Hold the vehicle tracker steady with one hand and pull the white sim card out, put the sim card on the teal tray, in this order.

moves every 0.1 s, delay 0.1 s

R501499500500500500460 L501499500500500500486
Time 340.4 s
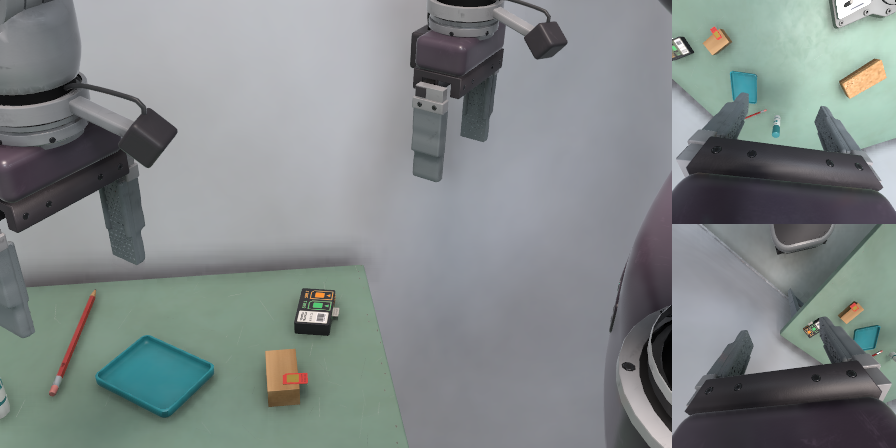C533 R529589425501600500444500417094e562473406 L451586366500600501445501417094e493479339

R500502501501501502460 L504502504500499500500
R498508503502503504460 L509506510500497500500
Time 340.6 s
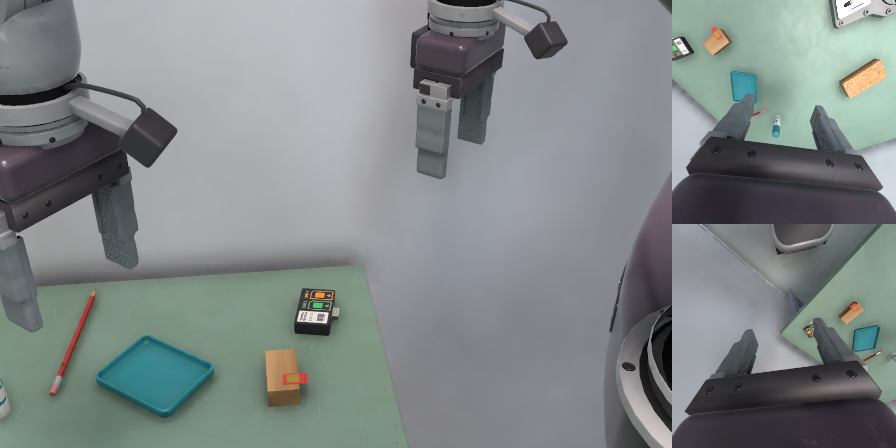C533 R529590425501600500444500417064e562473406 L451586366500600501445501417080e493479339

R497513507504505507462 L514510517500496500500
R496517510505506509500 L517513522500495500500
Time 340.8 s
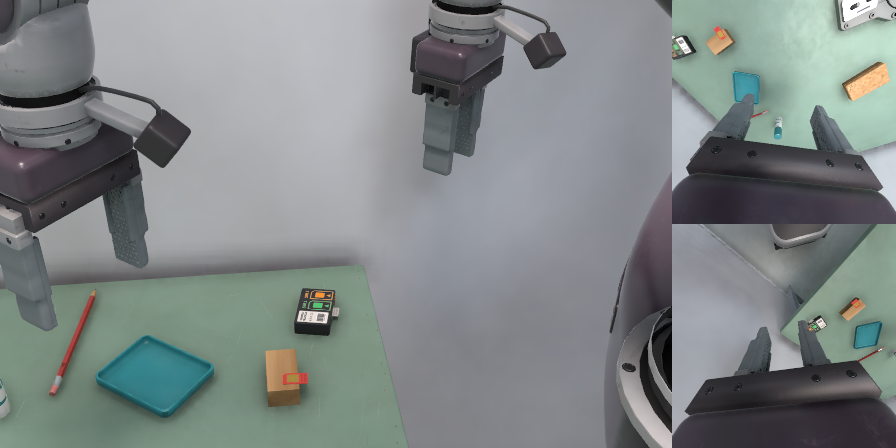C533 R528592426497600502442500419025e561474407 L453588368500600501447501415080e494480341

R495520512507507511500 L519514524500495500500
R494522514508508514500 L519514524500494501500
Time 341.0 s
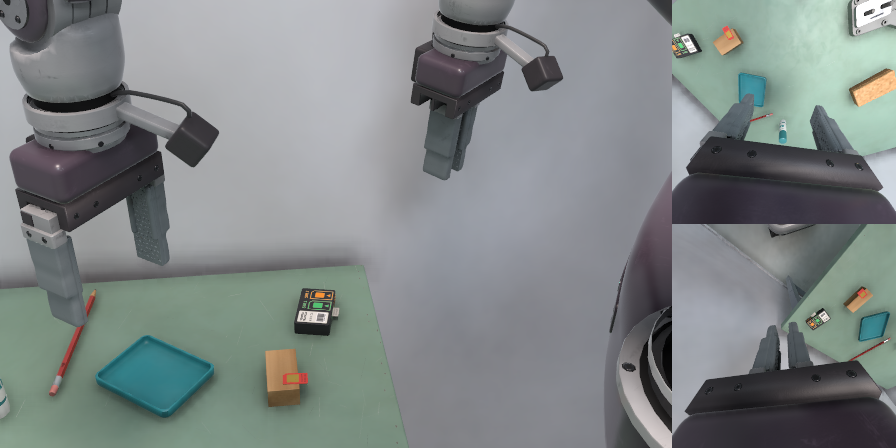C533 R527596428491599506438499421016e561476408 L457591374500600500450500413080e494482344

R494523515508509515500e493518512 L520515524501494500500
R496521517508509515500e491518513 L520514525501494500500
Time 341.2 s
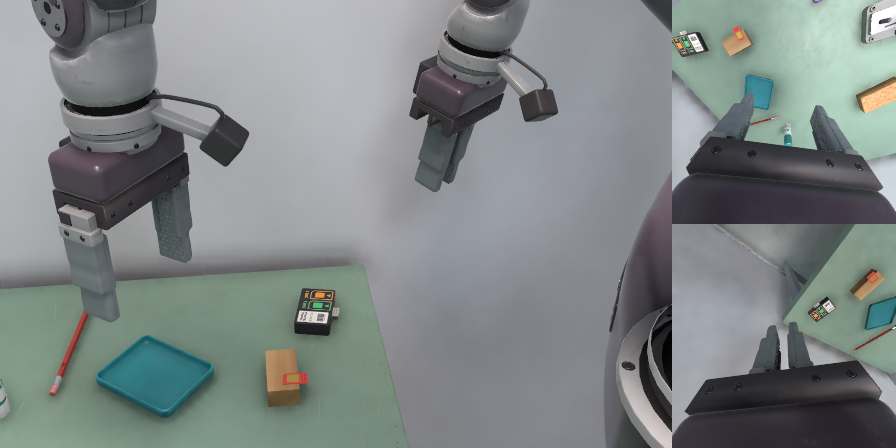C533 R526601432481597512434496425016e560479410 L461594379500600500454500411080e496484348

R496519516507509516500e494521512 L519514525501495500500e505507511
R494517512506509517500 L519514524500495500500
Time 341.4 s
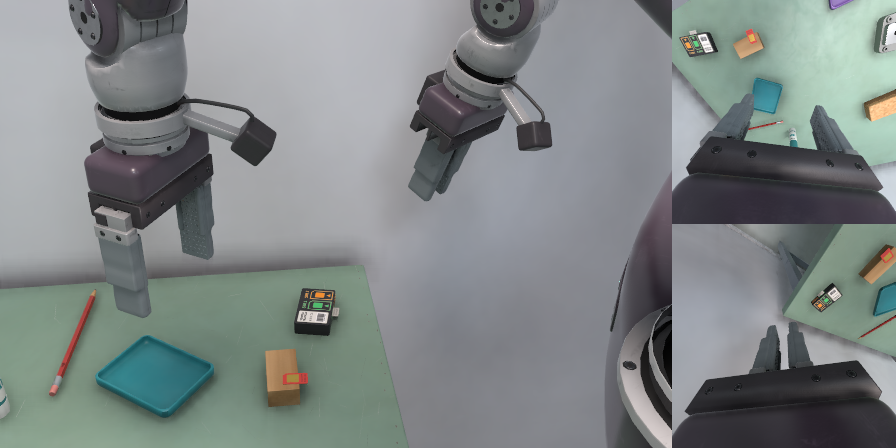C533 R525606435472594519430493429016e558483412 L465597384500600500458500409080e497486352

R492514506503507518500 L519515524500494500500
R491512502500506518500 L519515524500494500500
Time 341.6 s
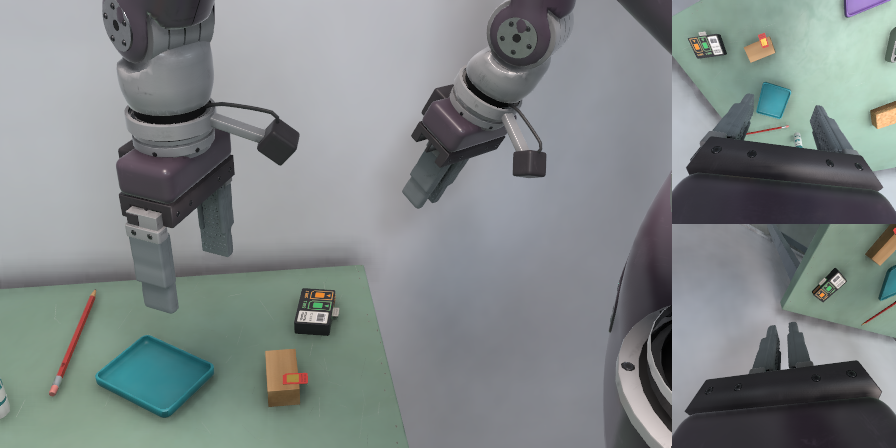C533 R523609437462589524426486434016e557488415 L468601390500600500462500408080e498488356

R491511497498505519500 L519514524501494500500
R490509493496504519500 L519514524501494500500
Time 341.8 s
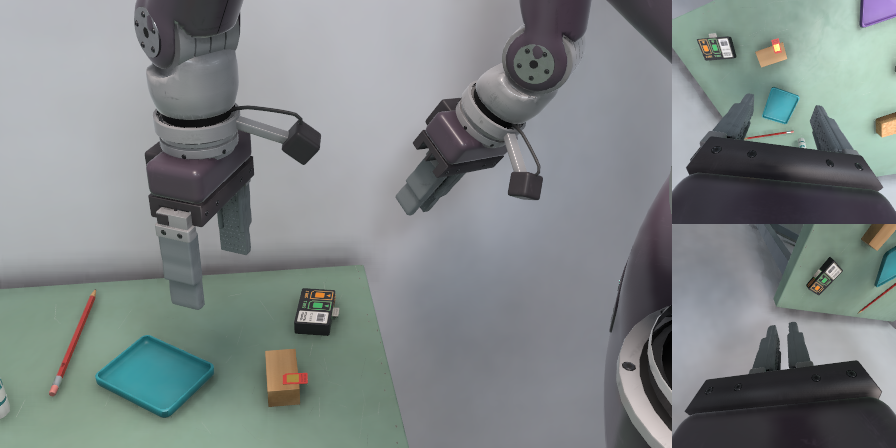C533 R521612438452584524426476437016e556493417 L472604395500600500466500406080e500492360

R491507490494503518500 L518515524501495500500
R492506487492502518500 L518515524501495500500
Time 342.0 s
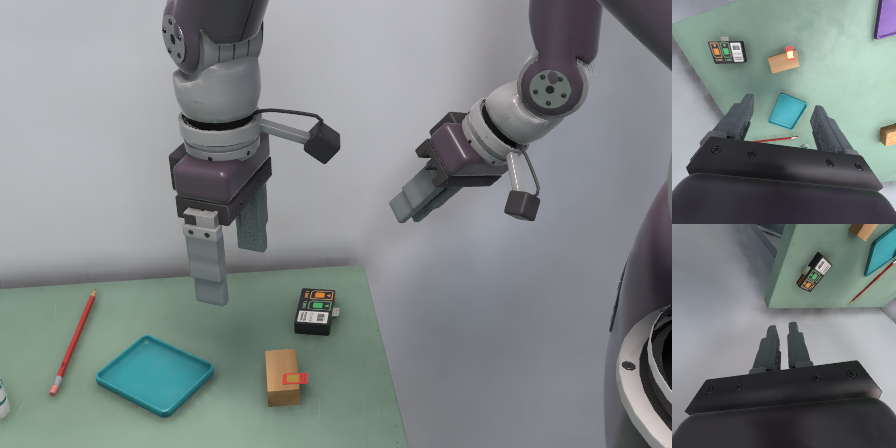C533 R519614436442578523428464440016e556498419 L476607400500600500470500405080e502495364

R493506485490501517500 L519514524501494500500
R494505482489501516500 L519514524500494500500
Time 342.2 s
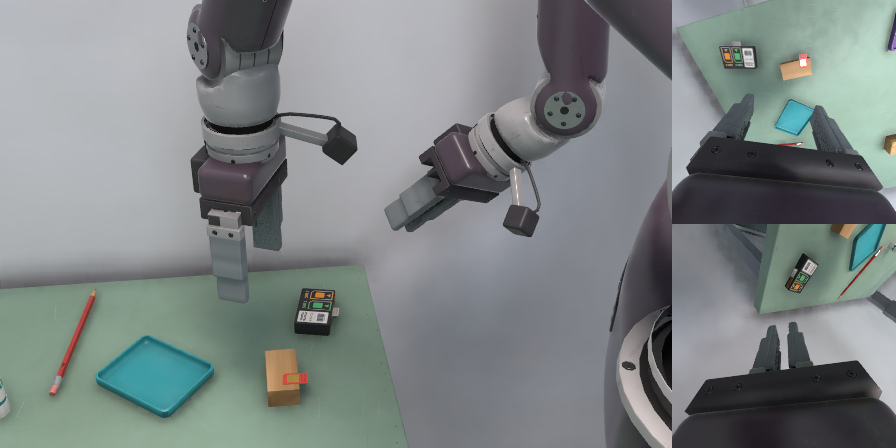C533 R517615434433572519432452444016e556503421 L480611406500600500474500403080e504499367

R495503481488500516500 L519514523500494500500
R497503480487499515500 L519515523501494500500
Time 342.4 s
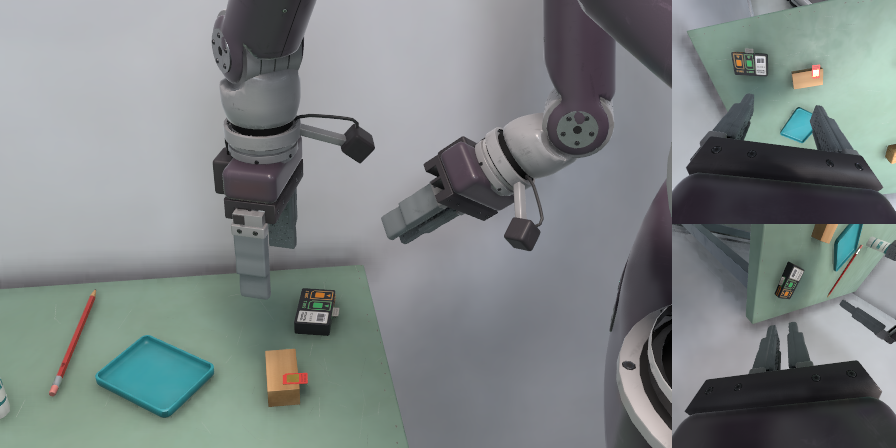C533 R516616430426565514438440449016e556508423 L484614411500600499478499402080e506503371

R499502479487498514500 L518515523501495500500
R501501479486498514500 L518516523501495500500
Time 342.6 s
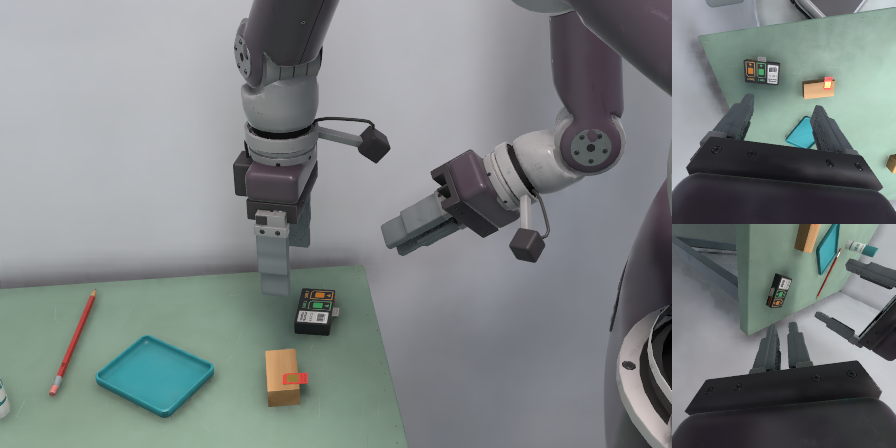C533 R515617426419558508445430455016e557513426 L488617416500600500483500402080e509507374

R502501478485498513500 L517517521501495500500
R504501478485498512500 L514517518501495500500
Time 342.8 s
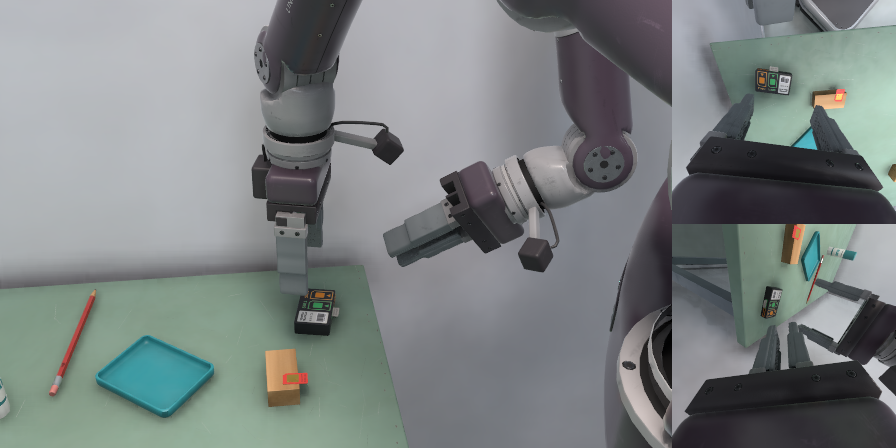C533 R515617422414551502452421463016e558518428 L491621421500600500487500401080e511512377

R505500479485497512500 L510516513501496500500
R506500480485497512500 L506514507
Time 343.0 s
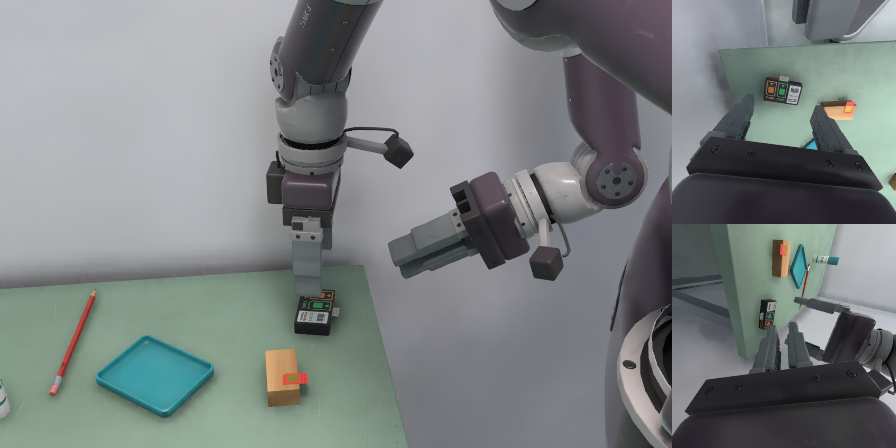C533 R516618418410544495459413471016e559523430 L494625425500600499490500401080e513517379

R507499482486497511500 L503510502
R508499486488498510500
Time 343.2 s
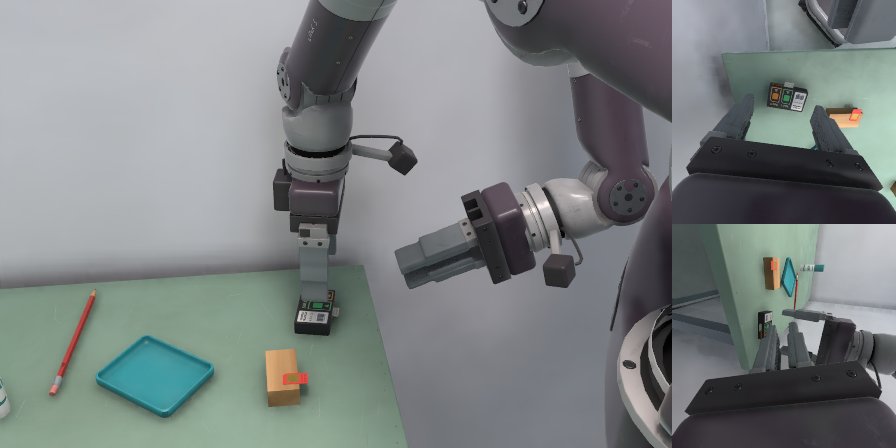C533 R517618414407535489467407481016e562529432 L495628426500600500491500400080e514521380

R508499489490499509500 L500500499
R507499491492499508500
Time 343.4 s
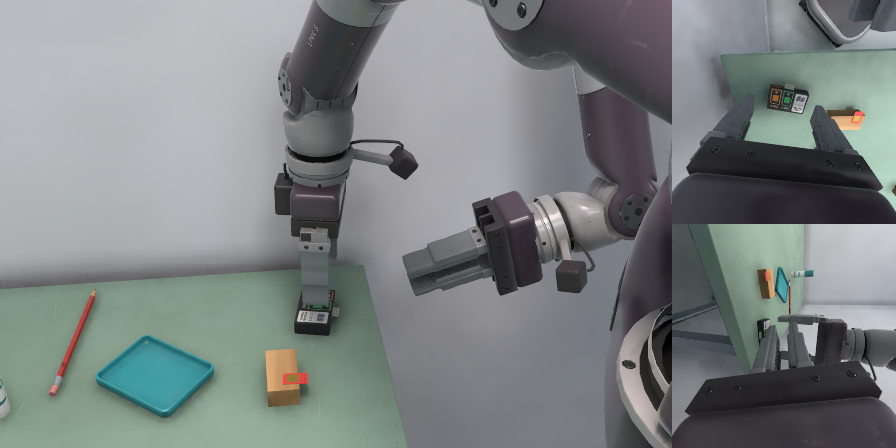C533 R519617411405528485474404488016e564534434 L495628426500600500491500400080e514522380

R506499494494499506500
R505499497496500504500
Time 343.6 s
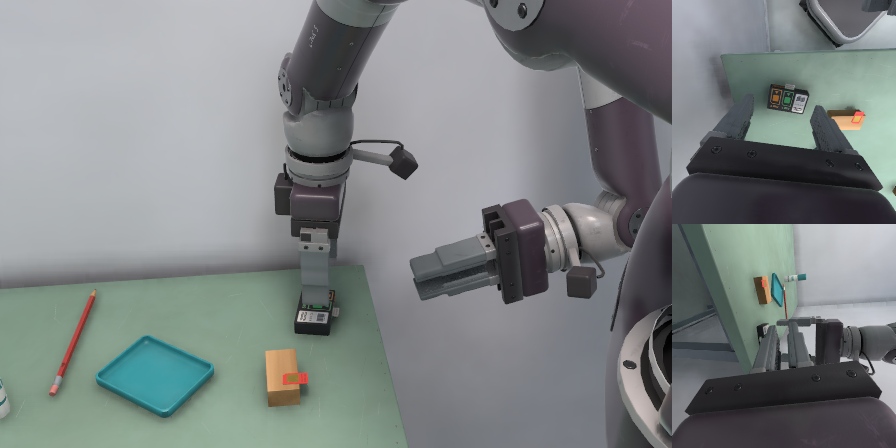C533 R520617410404521484479402494016e566538435 L495629427500600500491500400080e514522380

R503499498498500503500
hold
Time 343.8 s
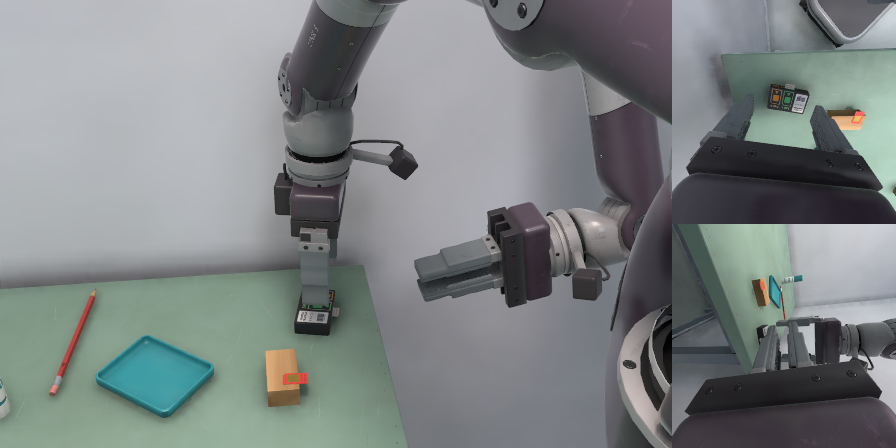C533 R521617410403518483482402496016e568540435 L495629427500600500491500400080e514522380

hold
R501499498500500500500
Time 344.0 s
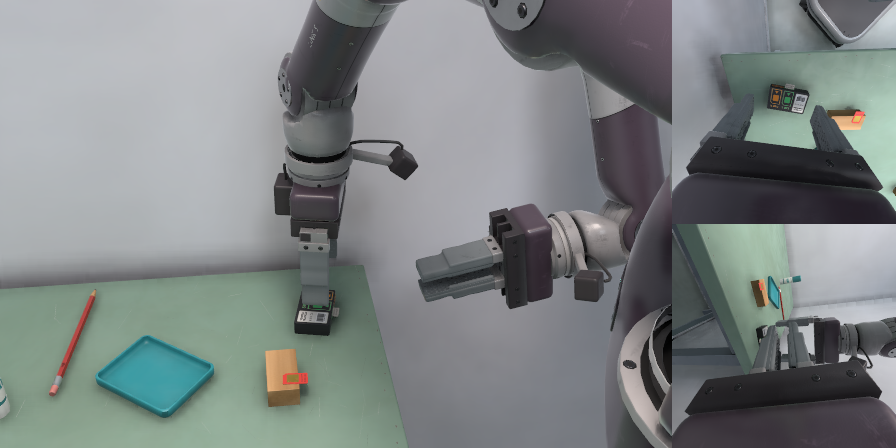C533 R521617410403517483483402497016e568541436 L495629427500600500491500400080e514522380

hold
hold
R500499499
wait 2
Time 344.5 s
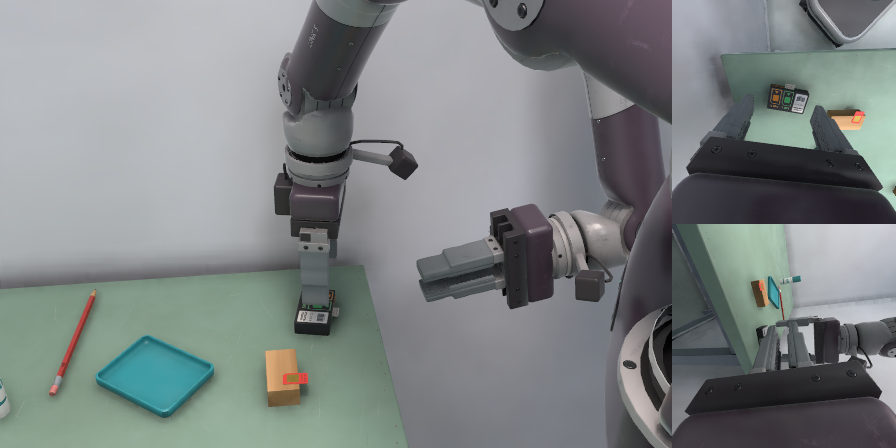C533 R521617410403517483483402497016e569541436 L495629427500600500491500400080e514522380

R500499498 L500498498
hold
hold
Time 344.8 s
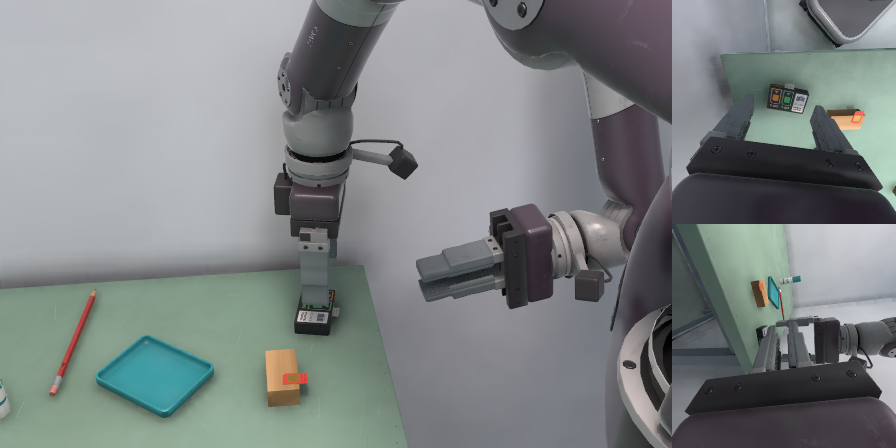C533 R521617409403517483483402497016e569541436 L495628426500600500491500400080e514522380

L501500498
L500507496
L500516494500501500500
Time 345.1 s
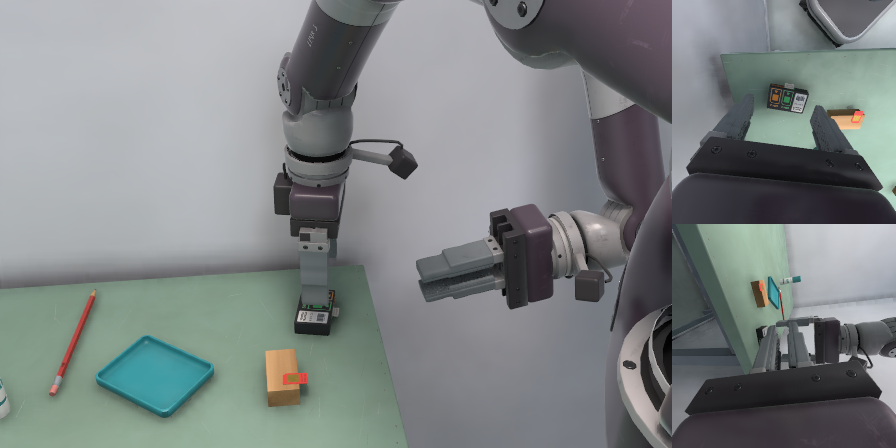C533 R521617409403517483483402497016e568541436 L495628426500600500491500400080e514522380

L500521494
L500520496500501501500
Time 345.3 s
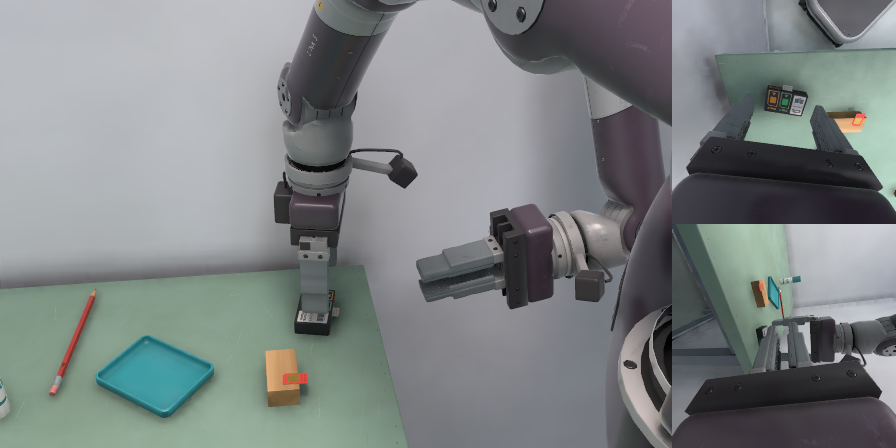C533 R521617409403517483483402497016e568541436 L495632425501600500490500400080e514525380

L500517497
L501513498
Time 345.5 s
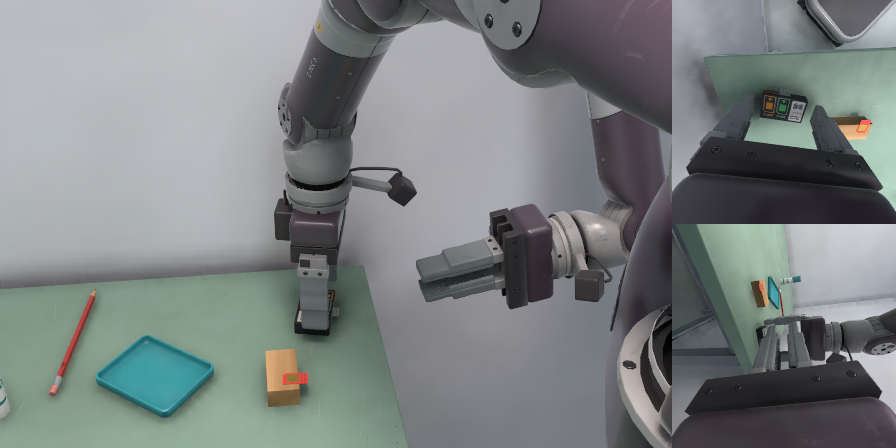C533 R521617409403517483483402497016e568541436 L495636425500600500490500401080e514528380

L500506499
hold
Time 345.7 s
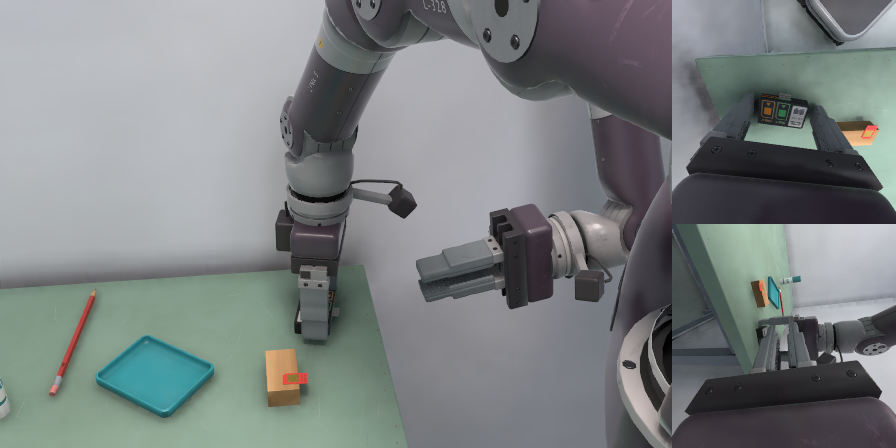C533 R521617409403517483483402497016e568541436 L495640424500600499489499401080e514531380

hold
hold
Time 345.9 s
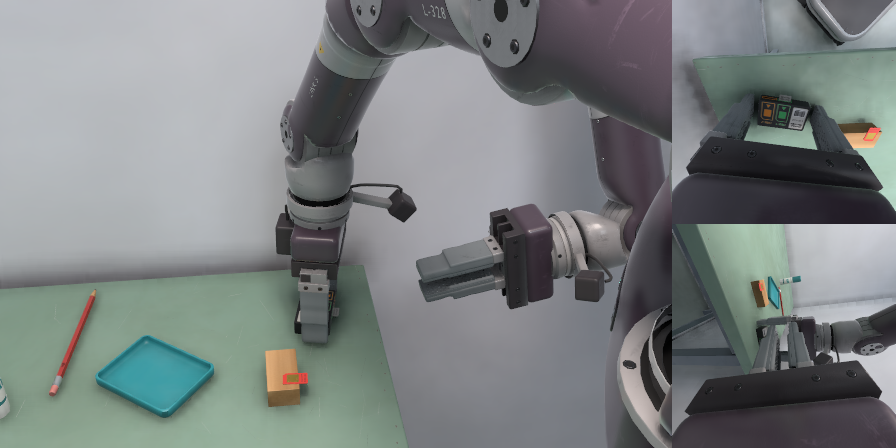C533 R521617409403517483483402497016e568541436 L495640424500600500489500401080e514532380

L501499498500500500479
hold
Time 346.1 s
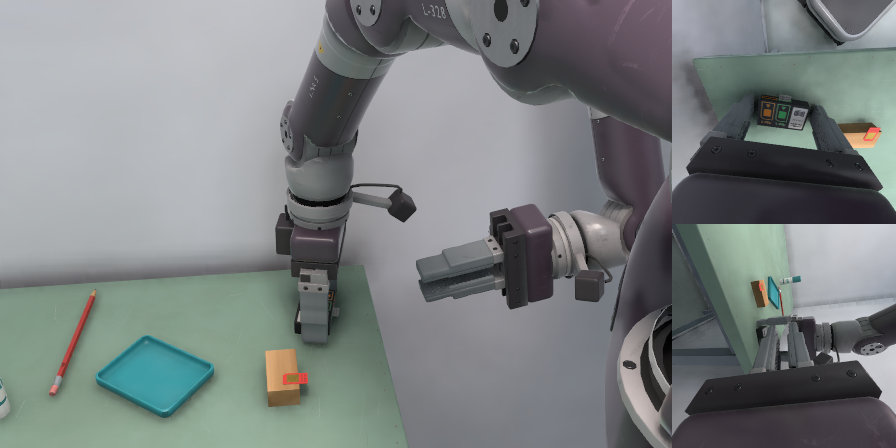C533 R521617409403517483483402497016e568541436 L495640424500600500489500401079e514532380

hold
L500499499
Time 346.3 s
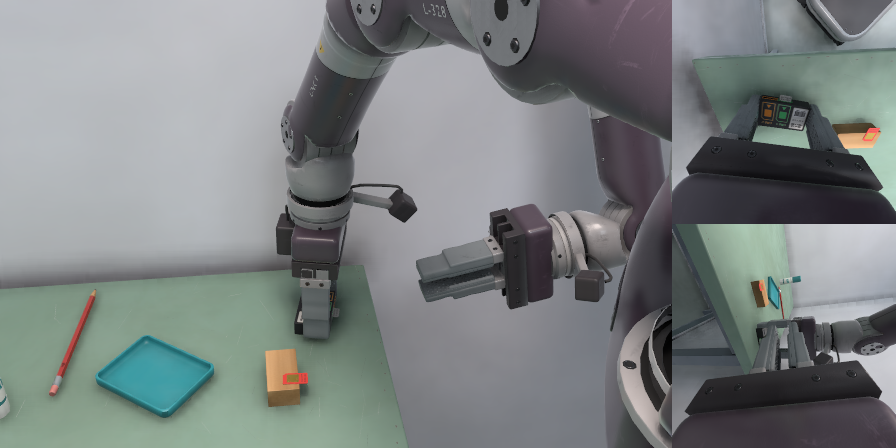C533 R521617409403517483483402497016e568541436 L495640424500600500489500401064e514532380

hold
L500499499501500500494
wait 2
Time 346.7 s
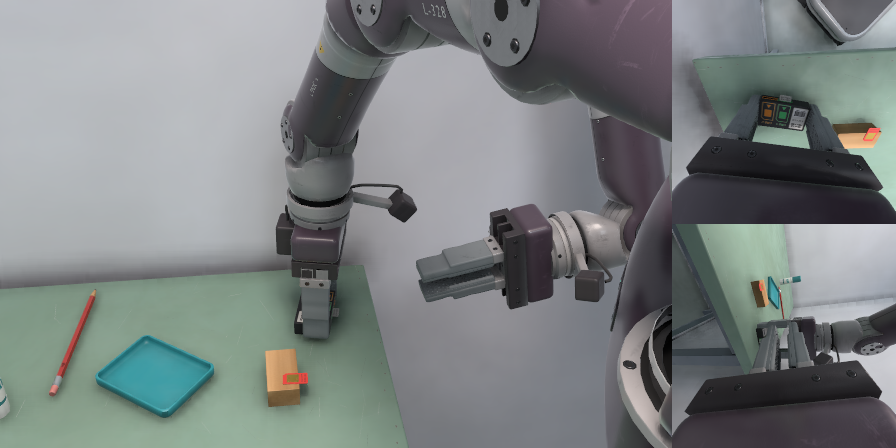C533 R521617409403517483483402497016e568541436 L495640424500600500489500401064e514532380

L500496499
L500489499
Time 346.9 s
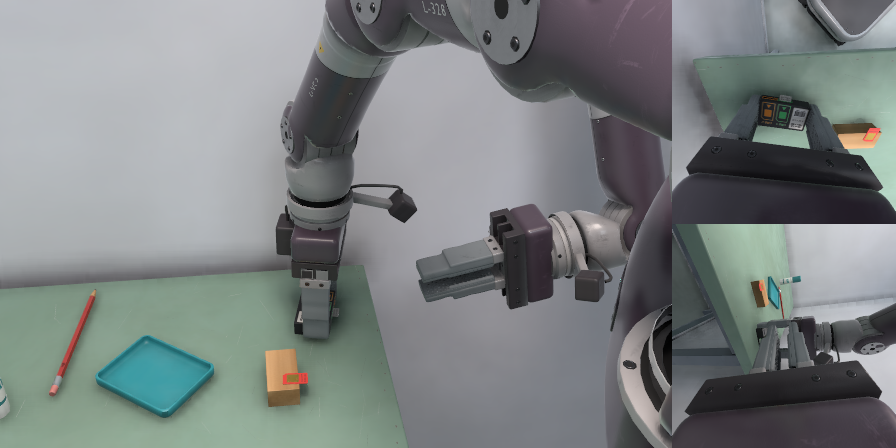C533 R521617409403517483483402497016e568541436 L495640424500600500489500401064e514531380

R499499498 L501481498500499499500
R497499498 L502475496500497497500
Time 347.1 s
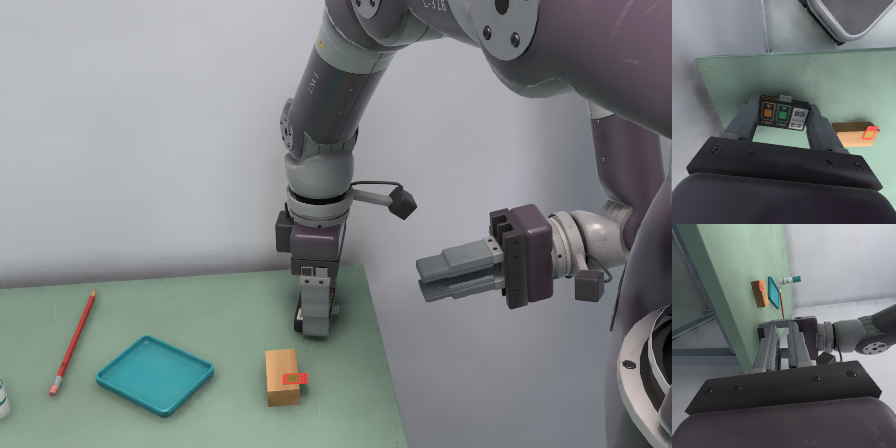C533 R521617410403517483483402497016e568541436 L495638424500600501489500401064e514530380

R494500497 L505473490500494495500
R492500497 L509475480499490494500
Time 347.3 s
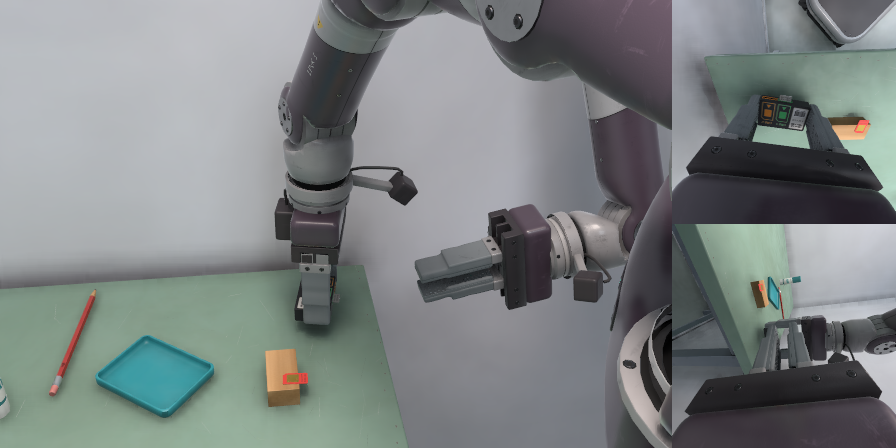C533 R521617409403517483483402497016e568541435 L495633424501600501491501400064e514525380

R491500497 L512479472499489493500
R491500497 L513483470500490493500
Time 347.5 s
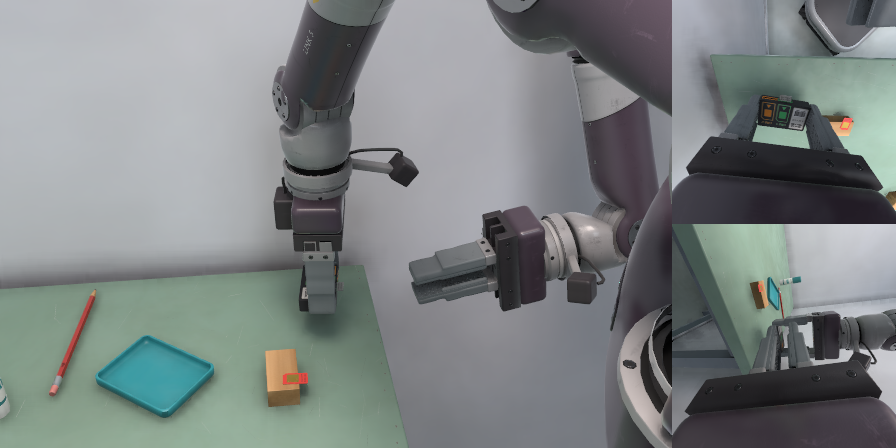C533 R519617409403517483483402497016e566541434 L497628421505600501498501400064e513518378

R492501497 L512487473500491493500
R493500497 L511491477499492494500
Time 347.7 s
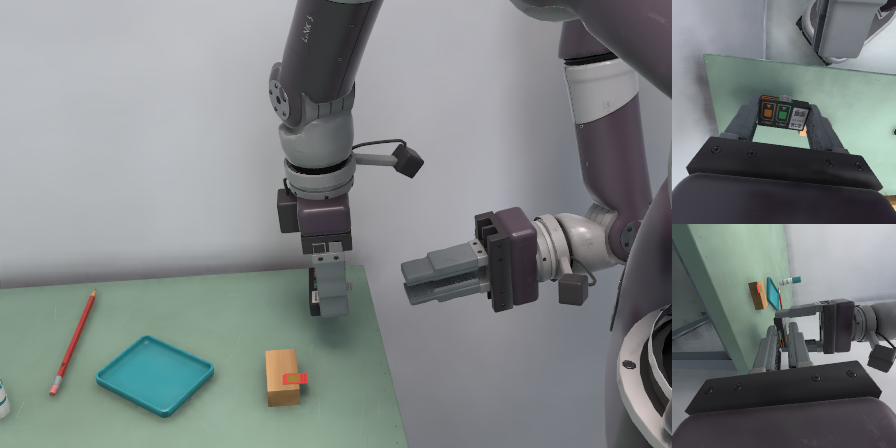C533 R517618409403517483483402497016e563541433 L499625415509600502506501400064e512511376

R494500498 L508493481499494495500
R496500499 L506495486500495496500
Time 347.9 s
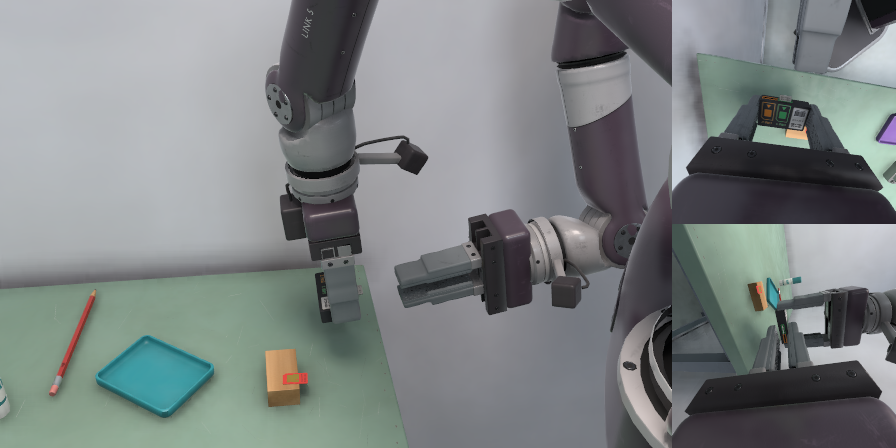C533 R515618408403517483483402497016e562541431 L502623410513599502512501401064e511507374

R498500499 L504496491
L503498494500499499500
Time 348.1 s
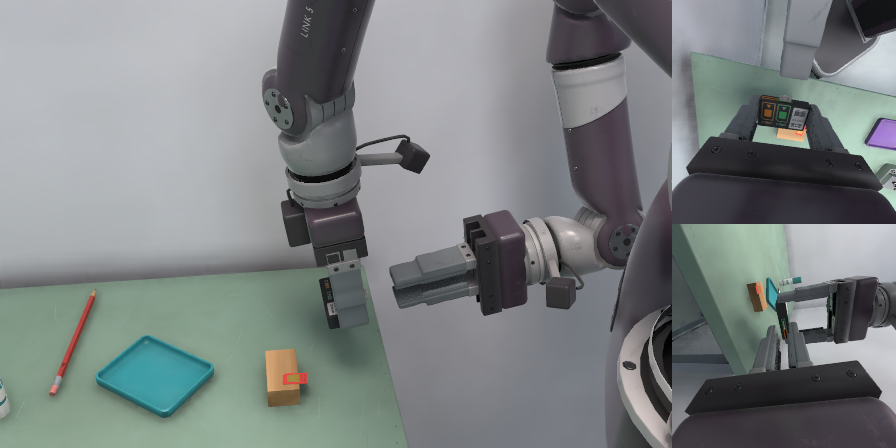C533 R514618408403518483483402497016e561541431 L503622407516599503516500401064e510505373

R500499499
L501499498
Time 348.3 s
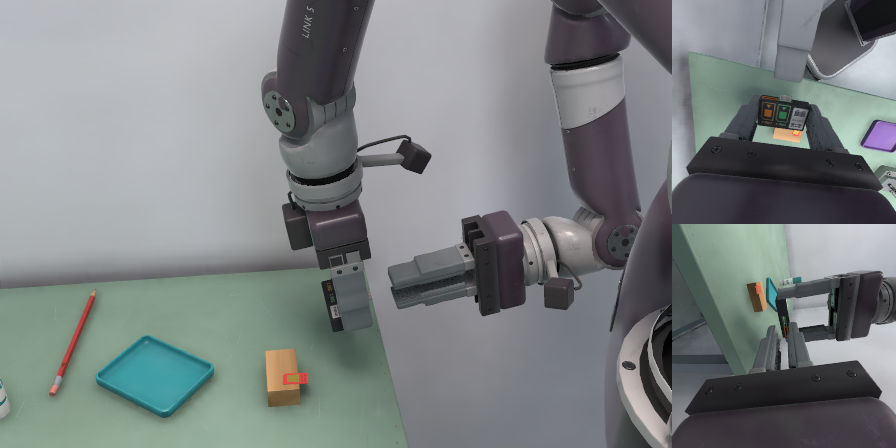C533 R514618408403518483483402497016e560541431 L503621406517599503517500401064e510504372

L500499498500499500500
hold
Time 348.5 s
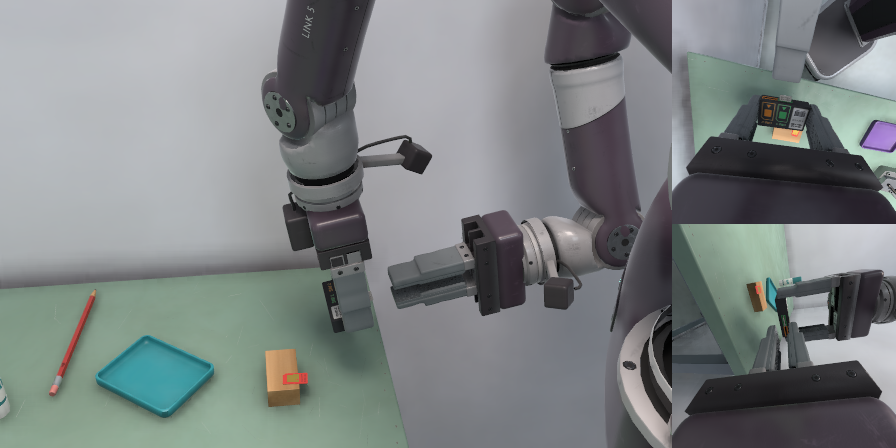C533 R514618408403518483483402497016e560541431 L504621406517598503517500401064e510504372

L500499499500500500500
hold
hold
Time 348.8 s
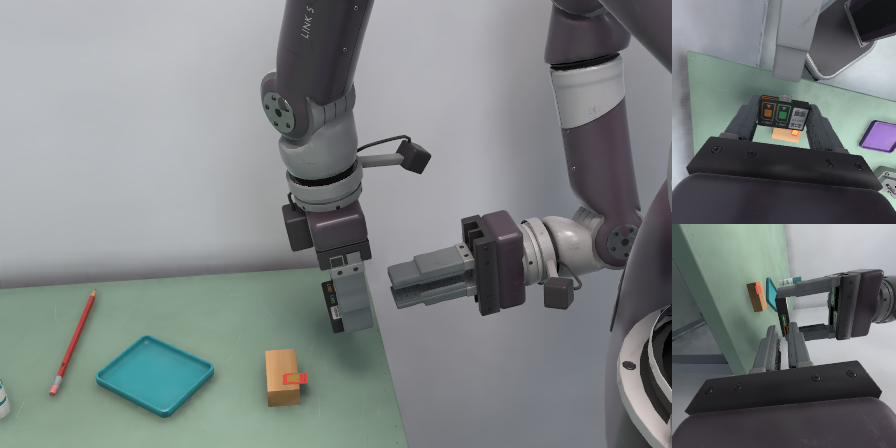C533 R514618408403518483483402497016e560541431 L503621406517598503517500401064e510504372

R494499496
R489500493
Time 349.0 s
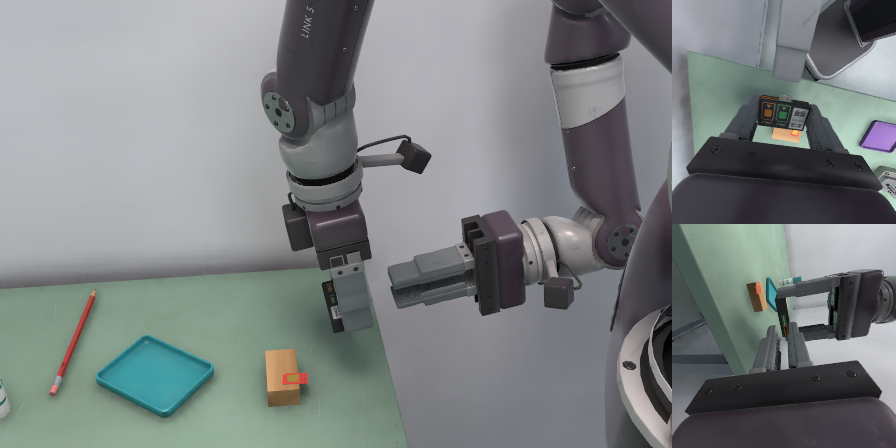C533 R514618408403518483483402497016e560541431 L503621406517598503517500401064e510504372

R487501493
R487501495500500501500
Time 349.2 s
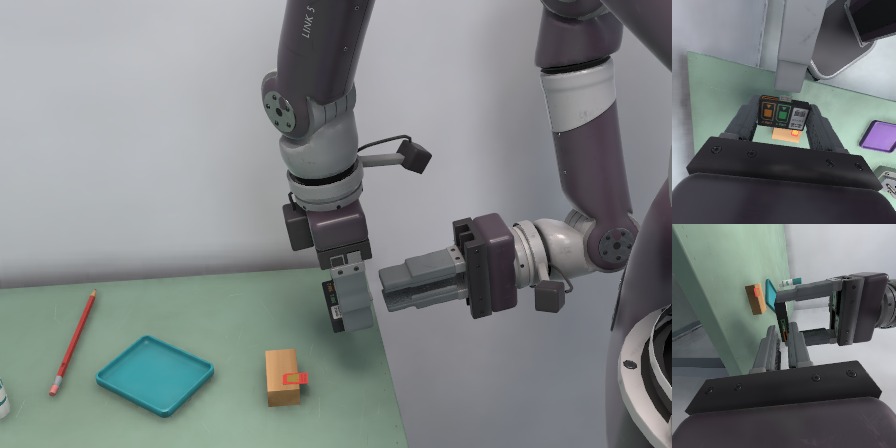C533 R511619407403518483483402497016e557541428 L503621406517599503517500401064e510504372

R490500496
R493500497
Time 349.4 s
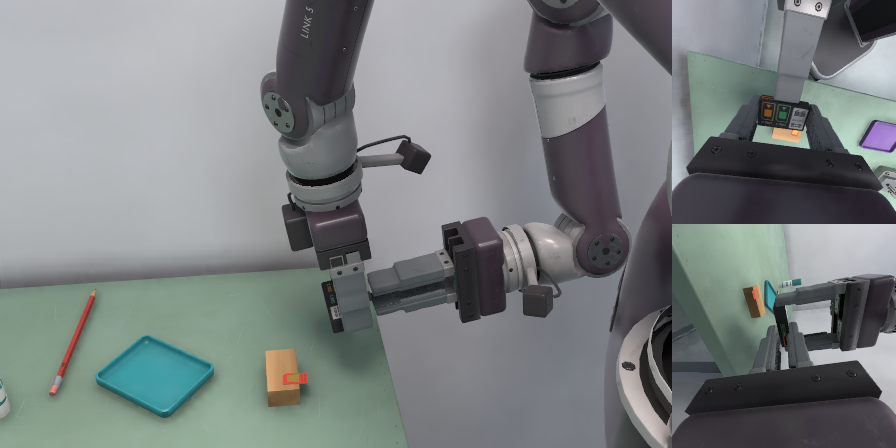C533 R508619406403517483483401497016e555542426 L503621406517598503517500401064e510504372

hold
hold
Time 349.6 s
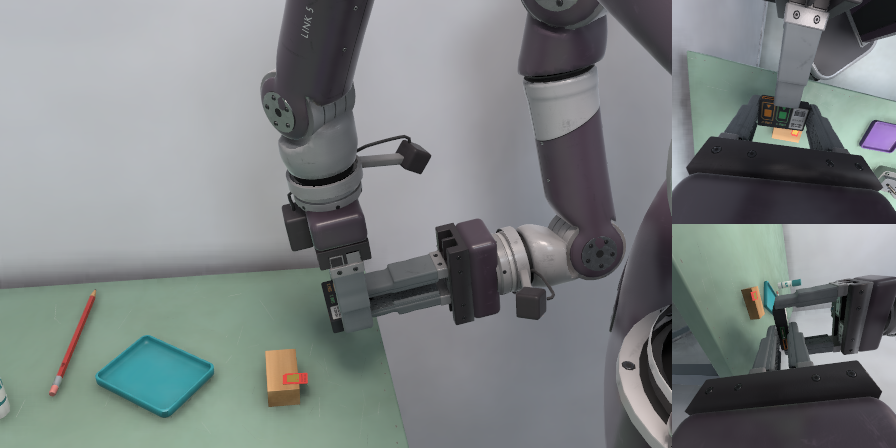C533 R507619406403517483483401497016e553542425 L503621406517599503517500401064e510504372

hold
R500499499500500500484
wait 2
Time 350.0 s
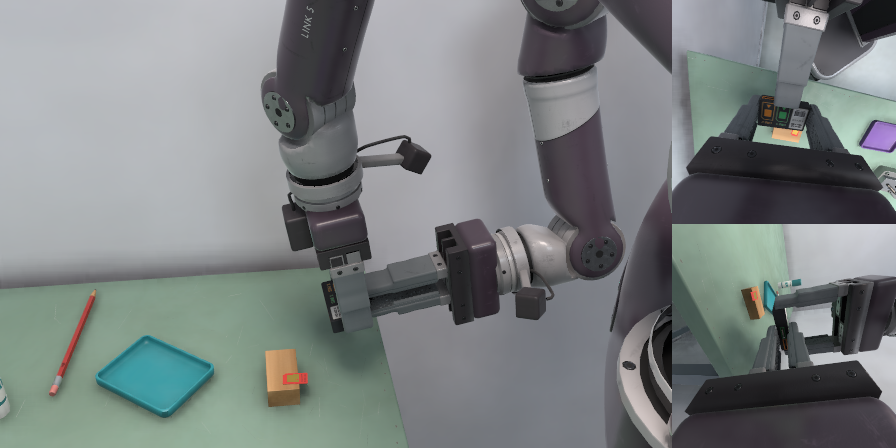C533 R507619406403517483483401497016e553542425 L503621406517599503517500401064e510504372

hold
R501499499
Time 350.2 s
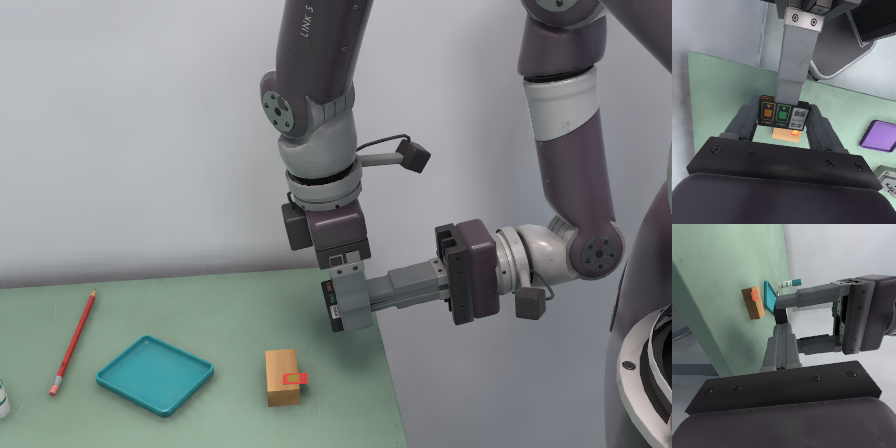C533 R507619406403517483483401497000e553542425 L503621406517598503517500401064e510504372

R504498500
R507498500
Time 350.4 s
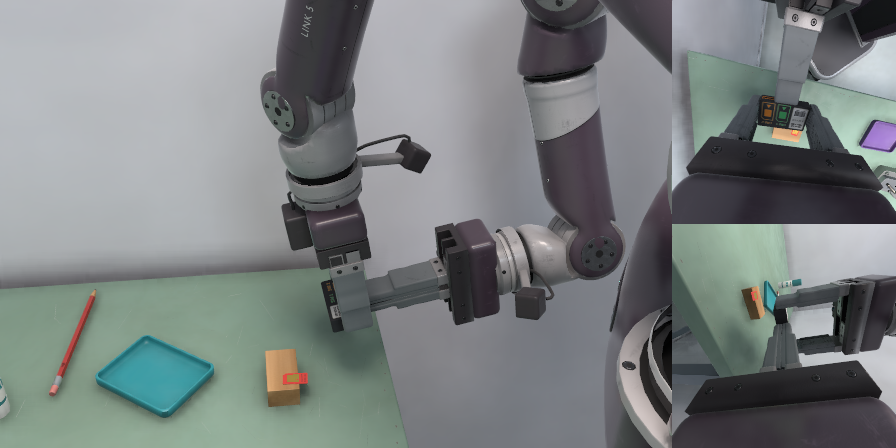C533 R507619406403517483483401497000e553542425 L503621406517598503517500401064e510504372

R510497500
R512497501
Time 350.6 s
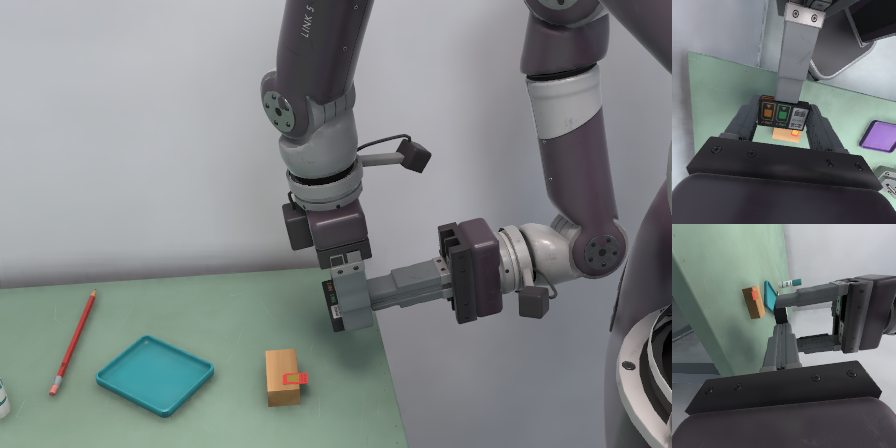C533 R508619406403517483483401497000e554542426 L504621406517598503517500401064e510504372

R513497502
R513497501
